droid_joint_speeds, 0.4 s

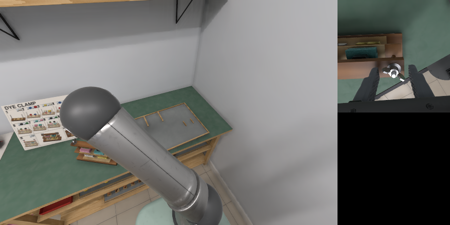R joints -48 37 -21 103 18 44 46, 478 276 913, 0 0 -100, -48 -88 0, 46. Torso joints 537. Base. Camera 7 118 1550, 64 -28 -72, -39 -92 0

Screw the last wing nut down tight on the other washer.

[0.41, -0.05, 0.55, -0.01, -0.49, -0.05, -1.80, 0.58, 0.000, 0.000, 0.000, 0.000]
